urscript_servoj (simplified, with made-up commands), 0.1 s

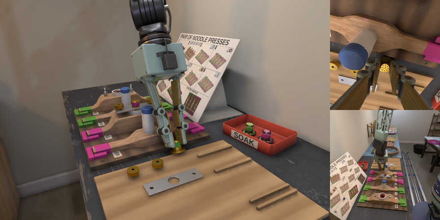R joints 6 44 125 -72 25 -34, 645 -204 31, 0 -41 -91, 99 11 -5, 24. Torso joints 146. Camera 398 -697 329, 38 85 -37, 90 -42 -3
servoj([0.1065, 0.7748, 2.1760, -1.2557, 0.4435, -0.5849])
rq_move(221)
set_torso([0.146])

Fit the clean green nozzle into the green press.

servoj([0.1067, 0.7744, 2.1759, -1.2547, 0.4435, -0.5858])
rq_move(235)
